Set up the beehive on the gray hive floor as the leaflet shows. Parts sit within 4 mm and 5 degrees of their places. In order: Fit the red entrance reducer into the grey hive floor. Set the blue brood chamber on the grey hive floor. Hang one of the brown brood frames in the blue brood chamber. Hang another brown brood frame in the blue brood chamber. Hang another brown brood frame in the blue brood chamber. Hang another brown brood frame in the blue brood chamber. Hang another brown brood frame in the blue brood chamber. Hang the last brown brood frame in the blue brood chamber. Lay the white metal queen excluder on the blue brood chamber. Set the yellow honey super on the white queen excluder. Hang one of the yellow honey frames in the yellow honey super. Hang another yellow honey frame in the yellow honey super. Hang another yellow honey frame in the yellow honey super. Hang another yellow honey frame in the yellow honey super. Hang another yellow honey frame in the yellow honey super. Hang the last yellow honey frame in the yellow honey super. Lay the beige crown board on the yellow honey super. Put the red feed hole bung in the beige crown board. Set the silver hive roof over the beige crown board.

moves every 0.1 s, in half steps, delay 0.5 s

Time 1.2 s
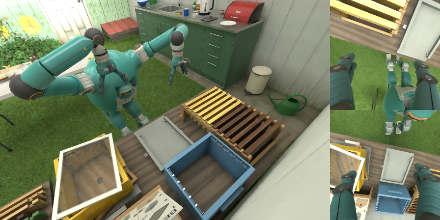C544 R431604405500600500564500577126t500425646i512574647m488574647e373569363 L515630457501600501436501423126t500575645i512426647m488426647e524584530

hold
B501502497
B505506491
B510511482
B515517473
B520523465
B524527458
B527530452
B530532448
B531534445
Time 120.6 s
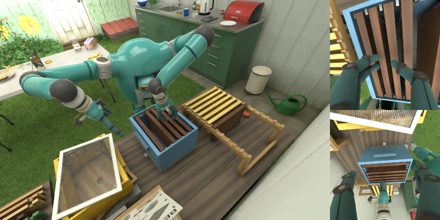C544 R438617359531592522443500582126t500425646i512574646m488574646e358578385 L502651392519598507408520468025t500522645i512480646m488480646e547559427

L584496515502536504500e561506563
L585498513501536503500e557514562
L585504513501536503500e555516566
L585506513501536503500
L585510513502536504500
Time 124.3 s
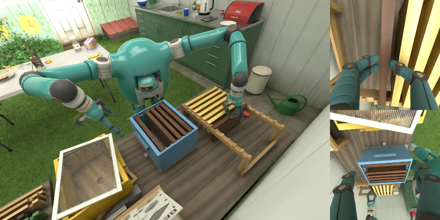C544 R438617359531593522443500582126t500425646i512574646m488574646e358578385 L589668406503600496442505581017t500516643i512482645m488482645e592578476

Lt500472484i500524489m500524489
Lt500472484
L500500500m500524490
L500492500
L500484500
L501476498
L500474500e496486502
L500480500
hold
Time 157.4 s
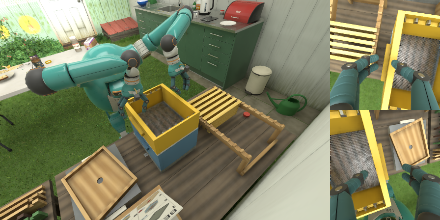C544 R457615373485598486410481462093t500444646i512554647m488555647e394563359 L521618411525595484431506428024t500520645i512480646m488479646e528554491

R483476486511536495500t500499500 L560520504503466507500
R483474486511536495500 L548524501501470506500
R483476486511534495500 L538528501502474504500
R481474485511534495500 L540534501501472506500
R480474487510534492500 L547544498500468507500
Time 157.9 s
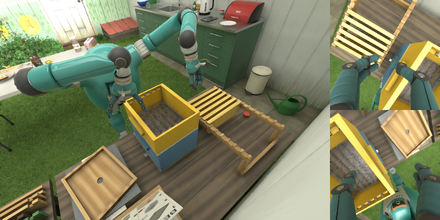C544 R452608369486599502401487491126t500425646i512574646m488574647e387561357 L540617414523597496459506409027t500523645i512479647m488478646e528555490

R480474487508534491500 L553550500498466506500
R481476485507534493500 L555550501498464506500
R483476486508534491500 L555550501497462508500
R482476488508534491500 L556550499497464508500
R480476487508534491500 L556550499497464508500
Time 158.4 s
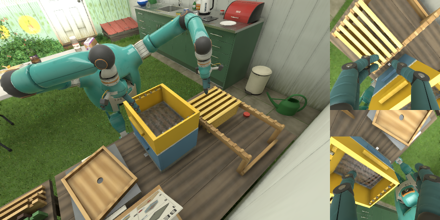C544 R447601366495599515403492522126t500425646i512574646m488574647e378561355 L552626414517599503486506401028t500523645i512479647m488478646e530560485

R480474487507534490500e452492504 L553550500497464508500
R481474489507534490500e450490507 L555552501497462505500
R481474489505536489500 L555550501497462505500
R482476488507534490500 L555552501497464508500
R482476488507532490500 L552550498497466508500
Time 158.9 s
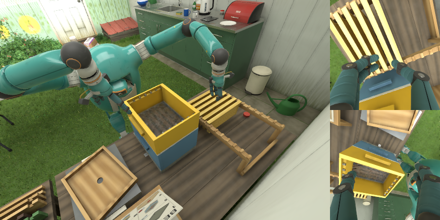C544 R443594362509597522414496552126t500425646i512574646m488574647e366560354 L567640415508600506520504402028t500523645i512479647m488478646e533568478

R485482490506526492500 L539550499499474504500
R490486493503518495500 L526546501499484502500
R495492497502510497500 L512528501497492501500
R497496498501506498500 L504512501
hold
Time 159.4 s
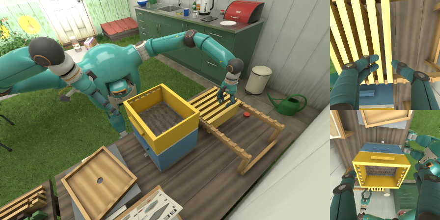C544 R438588359526594522435500576126t500425646i512574646m488574647e354559356 L581653415499600505551505414028t500523645i512479647m488478646e535581468

hold
hold
hold
hold
L502512501502500501500
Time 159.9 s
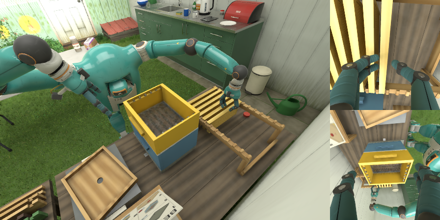C544 R436585358531593521443500582126t500425646i512574646m488574647e350559356 L585660415497600503558504419028t500523645i512479647m488478646e535587465

L501524503
L499532502
L499526502
L495518504
L495510504
L501510498
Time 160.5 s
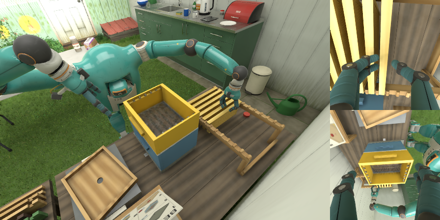C544 R436586358531593522443500582126t500425646i512574646m488574647e350559356 L585663415497600504558505419028t500523645i512479647m488478646e535589464

L507516493t500496500i500504500m500503500
L503514495t500495500i500504500m500504500
Li500499500
L498502503t500495500m500498500
L499500502t500495498i500504499m500503499
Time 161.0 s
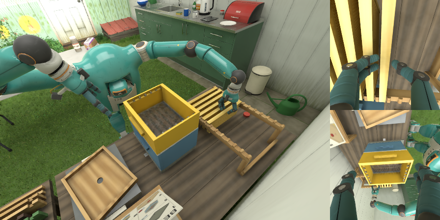C544 R436585358531593521443500582126t500425646i512574646m488574647e350559356 L584667416497600504558505419027t500523645i512479646m488479646e535591465

L499494502t500482492i500514495m500513495
L499484502t500472485i500523491m500522491
L502474501t500470483i500525489m500524489
L500474500m500524490
L501484498
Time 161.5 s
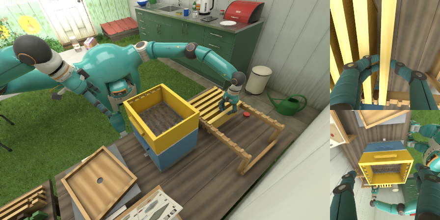C544 R437586358531593522443500582126t500425646i512574646m488574647e350559356 L585669415497600504558505418019t500518646i512482646m488482646e535592464

L500494500
hold
L500498500
L500494500
L498476499e496480495
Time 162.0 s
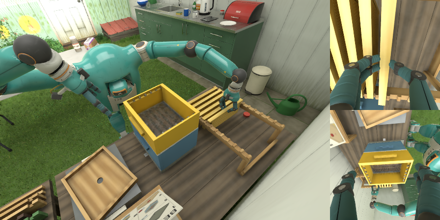C544 R436585358531593521443500582126t500425646i512574646m488574647e350559356 L585664415497600504558505419016t500516644i512484646m488483646e535590465

L500450500e496470499
L501422498
L498406499
L491402496500496500500
L482410491502490501500
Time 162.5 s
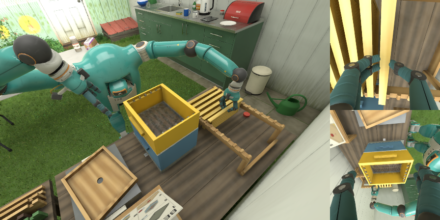C544 R437586358531593522443500582126t500425646i512574646m488574647e350559356 L585662415497600504558505419016t500516644i512484646m488483646e535588464

L464424478502480501500
L447434467500470500500
L437440465500464500500
L435444464502464501500
L433444463502464501500e478460490
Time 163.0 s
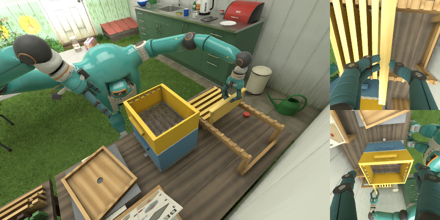C544 R437586358531593522443500582126t500425646i512574646m488574647e350559356 L583639414497600504561505421016t500516644i512484646m488483646e532577465

L435444461500462500500e475458491
Re502506497 L435444461500462500500e473460487
L433446463501462503500
L433444463501462503500
L433444463500464500500
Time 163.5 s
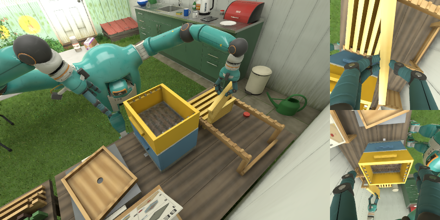C544 R437586358531593522443500582126t500425646i512574646m488574647e350559356 L567623405496600504582505443016t500516644i512484646m488483646e528566464

L432450464500464500500
L430454468500462500500
L427460473499462502500
L422468477499462502500
L418476482502462501500
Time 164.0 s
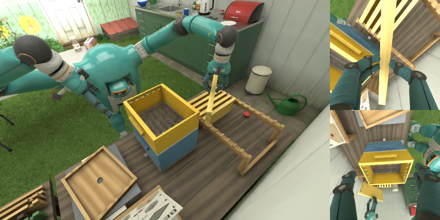C544 R437586358531593522443500582126t500425646i512574646m488574647e350560356 L549608394495600502597505475016t500516644i512484646m488483646e520556460

L415482487502462501500
L411488489499464502500
L407492491499464502500e481476507
L408496494502462501500e484484502
L407498495502462501500e486486500
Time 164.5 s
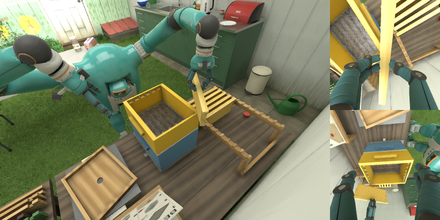C544 R437586358531593522443500582126t500425646i512574646m488574647e350560356 L529598387495600500599505510016t500516644i512484646m488483646e513548458

L402496495500464500500e478482497
L395498495500468500500e477486492
L394498494501478503500e472488484
L398496494501486503500m500524489e466484482
L412502494
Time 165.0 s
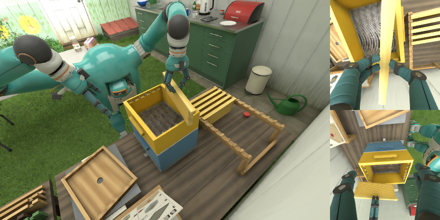C544 R437585358531593522443500582126t500425646i512574646m488574647e350560356 L504596384495600499590505543016t500516644i512484646m488483646e508542459

L431506495
L458516498
L478522500
L493518500
L498508499
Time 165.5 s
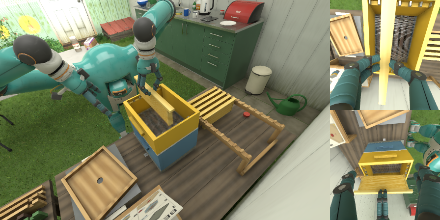C544 R436585358531593521443500582126t500425646i512574646m488574647e350559356 L477596382496600498581505559016t500516644i512484646m488483646e500538455

L500502500
hold
hold
hold
L500514500497500498500
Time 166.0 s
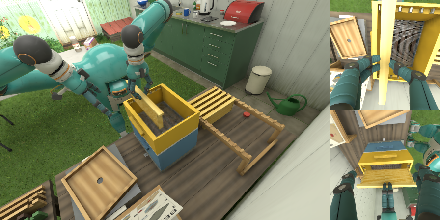C544 R437586358531593522443500582126t500425646i512574646m488574647e350559356 L471600382495600498581505558016t500516644i512484646m488483646e498538453

L497534501
L497554501497500498500
L500566500
L502572501
L502570501
L500554500
